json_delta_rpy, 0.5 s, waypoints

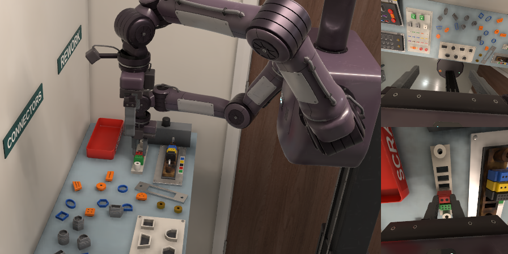R 529 -425 51, 0 0 -100, -100 5 0, 25. L 508 153 522, 0 0 -100, 0 -100 0, 110. Base. Camera 418 1233 1138, -3 -86 -51, -100 0 7

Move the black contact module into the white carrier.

{"right": {"position": {"x": 0.0, "y": 0.2, "z": 3.2}, "rotation": {"roll": 0.0, "pitch": 0.0, "yaw": -0.5}, "grip": 0.36}, "left": {"position": {"x": 0.4, "y": 0.3, "z": -0.3}, "rotation": {"roll": 0.1, "pitch": 0.0, "yaw": 0.0}}, "base": {"forward": 0.0, "left": 0.2, "turn_left": 0.0}}
